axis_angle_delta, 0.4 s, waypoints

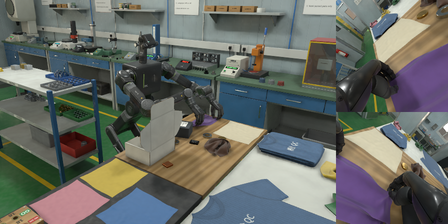R 542 29 863, -1 0 -100, 100 1 -1, 0, tips 16 49 120, 23 56 125, 3 55 125, -13 50 122, -28 51 109. L 549 247 836, -1 0 -100, -100 -1 1, 21, tips 15 -28 125, 21 -64 126, 4 -65 125, -13 -65 121, -27 -67 109. Base. Camera 1577 -1503 1659, -61 70 -36, 75 66 1

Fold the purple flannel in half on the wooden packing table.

right position: 0.0 0.0 0.0; thumb: 0.4 2.7 -1.8; index: -0.3 -2.3 -1.1; middle: 0.2 -1.1 -0.5; ring: 0.0 0.0 0.0; little: 0.0 0.0 0.0
left position: -0.1 0.0 -0.5; rotation: 0.45 0.88 0.17 0.2; gripper: 0.6; thumb: 0.0 -0.8 0.0; index: 0.0 1.0 0.0; middle: 0.0 0.8 0.0; ring: 0.0 0.8 0.0; little: 0.0 0.8 0.0
base: 0.0 0.0 0.0
